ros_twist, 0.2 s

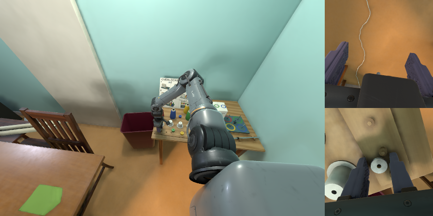R 225 -626 22, -7 2 -100, 31 95 0, 35. L 463 -7 9, 0 0 -100, 0 -100 0, 94. Base. Head -86 44. Camera 166 -82 799, 5 -72 -69, -100 -7 0

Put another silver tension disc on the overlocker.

right_twist: {linear: {x: 0.000, y: 0.000, z: 0.000}, angular: {x: 0.00, y: 0.00, z: 0.00}}
right_gripper: {position: 0.000}
left_twist: {linear: {x: 0.000, y: 0.000, z: 0.000}, angular: {x: 0.00, y: 0.00, z: 0.00}}
left_gripper: {position: 0.094}
cmd_vel: {linear: {x: 0.000, y: 0.000}, angular: {z: 0.00}}
head: {pan: 0.00, tilt: 0.00}
